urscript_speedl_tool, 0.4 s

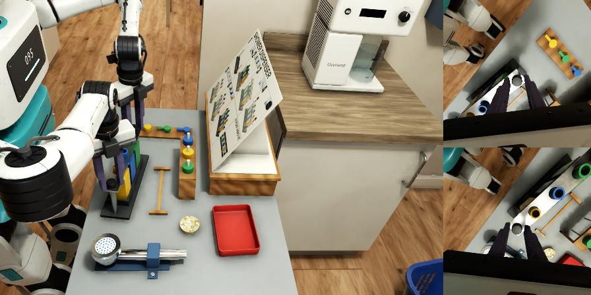R -213 684 624, 0 100 0, 82 0 57, 34. L -198 685 852, -1 100 0, 58 0 81, 34. Base. Camera 1638, 7 65 75, 100 -10 0

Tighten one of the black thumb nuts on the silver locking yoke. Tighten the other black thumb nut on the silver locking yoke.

speedl(in_tool([0.000, 0.000, 0.000, -0.01, 0.00, -2.11]), a=5) # right
rq_move(188) # right
speedl(in_tool([0.003, -0.001, -0.001, -0.01, 0.00, -2.12]), a=5) # left
rq_move(187) # left
set_base([0.000, 0.000, 0.000])
